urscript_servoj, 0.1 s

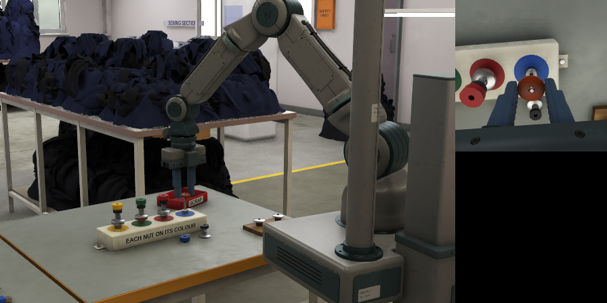R joints -24 37 6 100 -6 43 23, 521 250 921, 0 -1 -100, 18 -98 1, 30. Torso joints 545. Base. Camera -987 896 1373, 87 -45 -21, -46 -89 0
servoj([-0.4145, 0.6513, 0.1132, 1.7455, -0.1076, 0.7545, 0.3987])
rq_move(184)
set_torso([0.545])
set_base([0.000, 0.000, 0.0000])

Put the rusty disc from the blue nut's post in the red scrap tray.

servoj([-0.3931, 0.6218, 0.1177, 1.7075, -0.1020, 0.8178, 0.3744])
rq_move(253)
set_base([0.000, 0.000, 0.0003])
